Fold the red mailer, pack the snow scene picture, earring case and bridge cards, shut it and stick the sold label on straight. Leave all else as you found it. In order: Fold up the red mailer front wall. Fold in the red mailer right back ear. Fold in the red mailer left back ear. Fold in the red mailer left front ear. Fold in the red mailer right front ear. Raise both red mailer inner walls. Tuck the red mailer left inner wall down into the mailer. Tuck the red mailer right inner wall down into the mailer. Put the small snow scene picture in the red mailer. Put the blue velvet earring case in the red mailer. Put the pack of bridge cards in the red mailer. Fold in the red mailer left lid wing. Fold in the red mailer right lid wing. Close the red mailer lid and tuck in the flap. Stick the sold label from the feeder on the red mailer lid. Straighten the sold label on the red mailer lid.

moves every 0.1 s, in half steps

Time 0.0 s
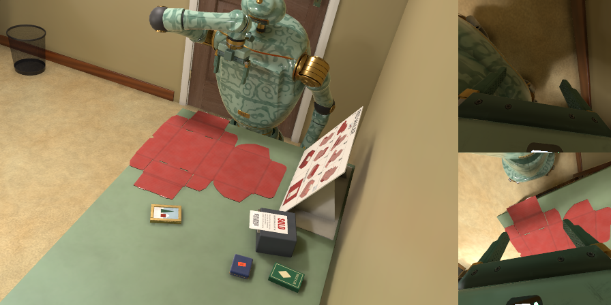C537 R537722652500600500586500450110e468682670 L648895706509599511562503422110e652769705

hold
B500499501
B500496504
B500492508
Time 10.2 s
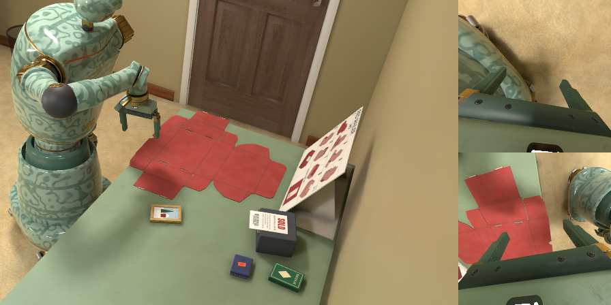C537 R462747579509600501406508534110e416687520 L378895721487599507567503574110e378769725

R475504487494506513500e498496500
R484502491495502507500e500500500
hold
hold
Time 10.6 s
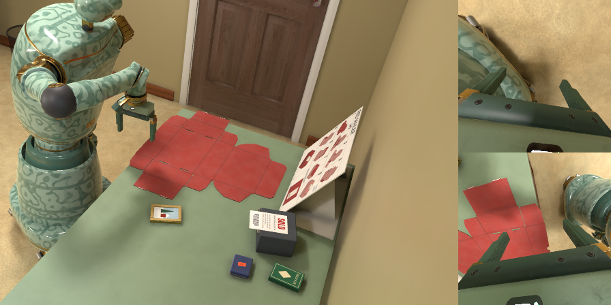C537 R459748578505600498407505536110e415686520 L378895721487599507567503574110e378769725

R498498502500500502500
hold
L504498499500500500485
R508500511 L547480499498498500500
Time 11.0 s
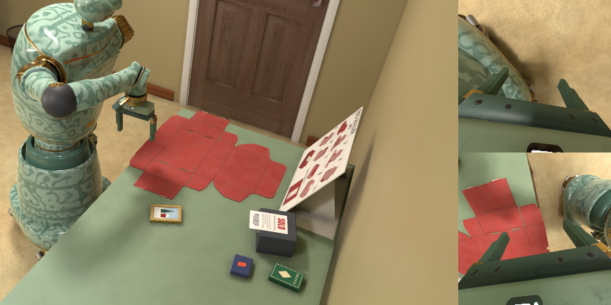C537 R459748578504600498407504536110e415686520 L379895721487599507566504575095e378769725

R519500523 L599458497496496499477
R527500531 L633446494492496500500
R525498534 L639442491492496500485
R525498534 L639442491492494500500
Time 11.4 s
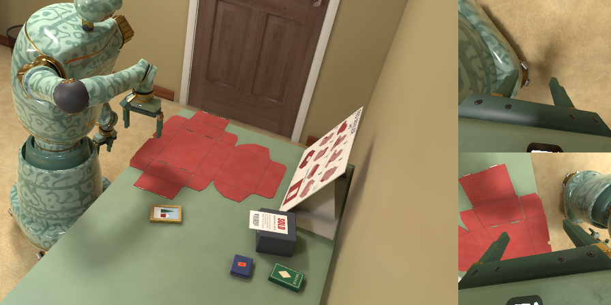C537 R464748585503600498407504536110e422685525 L406883720487599502564507577064e382766737

R525500532 L641442493492494500485
R525500532 L643442492492496500500
R525500534 L643442492492496500484
R523498534 L641440493492494500500
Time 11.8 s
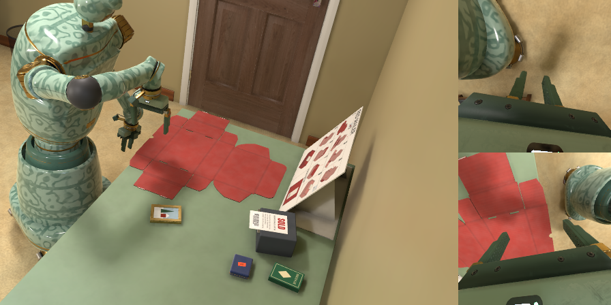C537 R470748591503600498407504536110e429684531 L435871718488599496561511579033e394767745

R525498532 L641438493492494500487e575516520
R525498532 L639434493492494500500e579514517
R525500532 L635428494492496500490e583510518
R516500521 L627418493492496500500
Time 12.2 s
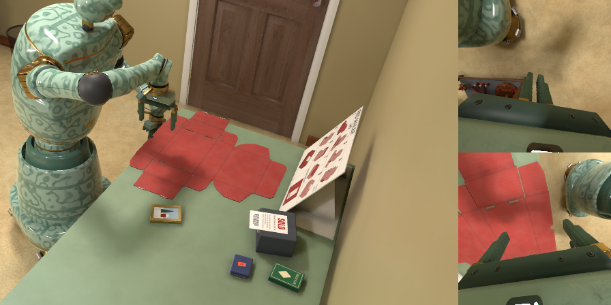C537 R474748597503600498407504536110e435684537 L461859717488599491558515580009e410769749

R506498509 L617408495492494500497
L609394497492494500500
L597386497490494500495
L585378498490494500500e570456533
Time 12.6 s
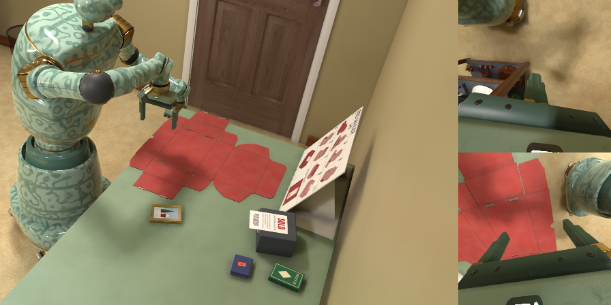C537 R475748599503600499407504536110e436684538 L486835716489598483554520582000e427765756

L575370500490492500500e566446534
L565364501490492502500e563434539
L559360501490494502500e561424539
L553360500490494500500e556418534
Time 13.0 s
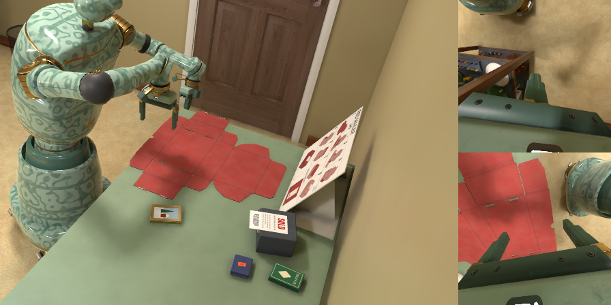C537 R475748599503600499407504536110e436684538 L498810716490597477551525583000e441751763

L551360502490494500500e552414528
L551358500490492500500e551410523
L553358498490492500500e554406514
L551358490488492500500e551396508
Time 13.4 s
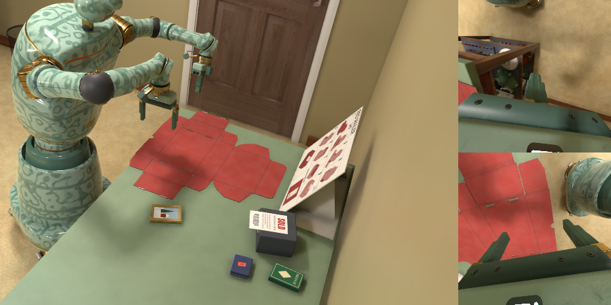C537 R475748599504600499407504536110e436684538 L511776715492595469546531583000e452733768

L547360479488492500500e547370503
L538370456488492500500e540332494
L527388429488492500500e534332477
L513414402488492500500e533370463
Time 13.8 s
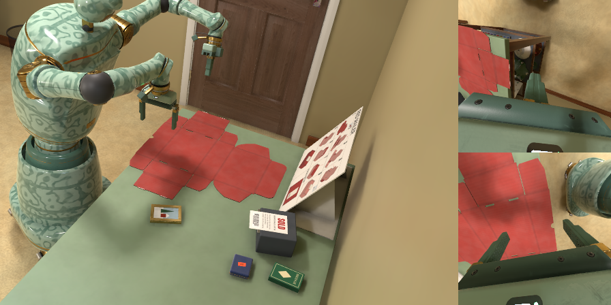C537 R475748599504600498407504536110e436684538 L518751704494592462541538583000e460701766

L502440384487492498500
L488468368487492498500
L478488356489494498500
L471500351490494500500
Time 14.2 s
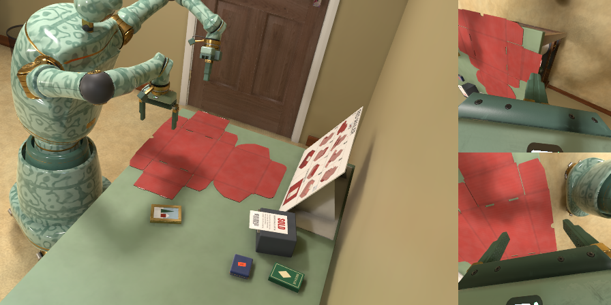C537 R475748599503600498407504536110e436684538 L515745676496590456538542582000e469682755

L466506350490494500500
L467508352489494498500
L467508352489494498500e556482414
L466508350489494498500e563510414
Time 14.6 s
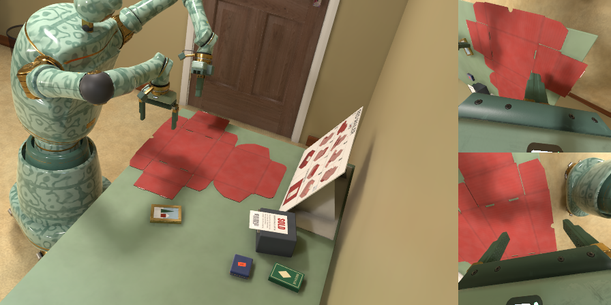C537 R475748599504600498407504536110e436684538 L508747644498587451534547582000e480673736

L469508351487494498500e563526414
L469506351487494498500e559532405
L469504353488494500500e554540400
L476502399490496500500e535534428
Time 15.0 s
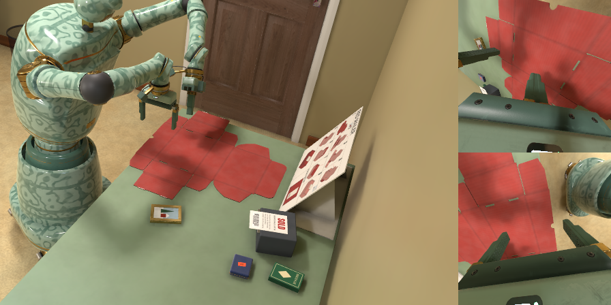C537 R475748598504600499407504536110e436684538 L502748614500584446531551580000e493678715

L490500457
hold
hold
hold
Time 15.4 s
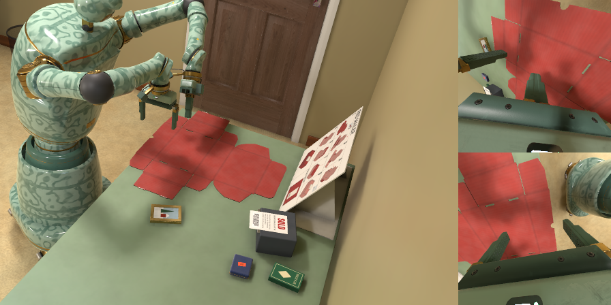C537 R475748599504600499407504536110e436684538 L501748612501583444531553579000e494680711

L502500502
L506498509502498498500
L514496520504496497500
L524492530507494495500
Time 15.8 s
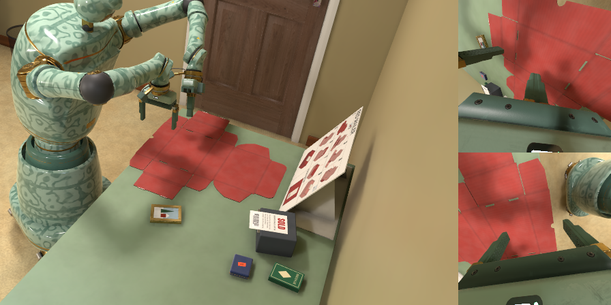C537 R475748599504600499407504536110e436684538 L503748614502584445530552580000e494680712

L535490542509490494500e484476522
L541486555511488492500e478470525
L546482566513486491500e474468534
L548476580515482491500e468466537
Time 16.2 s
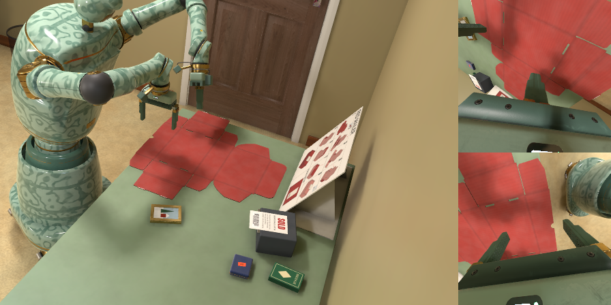C537 R475748599504600499407504536110e436684538 L513745627512588453525543587000e490674718

L551472594515480491500e462466546
L551468604515478491500e457468551
L549464613515476493500e452468554
L540462621513474495500e446472557
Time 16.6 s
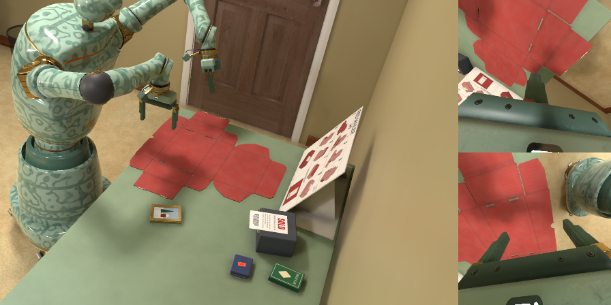C537 R475748599504600499407504536110e436684538 L523738649524591465512533594000e481668729

L531460628511472496500e439478563
L521464630510470498500e435486566
L512466632507470503500e433494566
L501472628503472506500e433504566
